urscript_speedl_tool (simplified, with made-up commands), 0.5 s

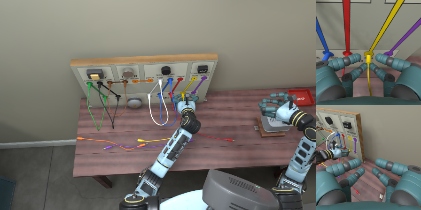R 431 856 467, -49 43 76, 84 0 55, 25, tips 19 -21 109, 19 21 110, -19 17 131, -19 -16 131. L 129 1060 596, -5 47 88, 100 0 5, 25, tips 19 20 109, 19 -21 109, -19 -8 130, -19 9 131. Base. Camera 1996, 0 89 46, 100 0 0

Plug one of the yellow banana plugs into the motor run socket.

right: speedl(in_tool([0.000, -0.002, -0.005, 0.00, 0.01, 0.00]), a=5)
right: rq_move(198)
right: set_thumb([0.000, 0.000, 0.000])
right: set_index([0.000, 0.000, 0.000])
right: set_middle([0.000, 0.000, 0.000])
right: set_ring([0.000, 0.000, 0.000])
left: speedl(in_tool([0.018, -0.001, 0.029, 0.00, 0.00, 0.00]), a=5)
left: rq_move(197)
left: set_thumb([0.000, 0.000, 0.000])
left: set_index([0.000, 0.000, 0.000])
left: set_middle([0.000, -0.010, 0.008])
left: set_ring([0.000, 0.009, 0.004])
set_base([-0.001, 0.000, 0.000])
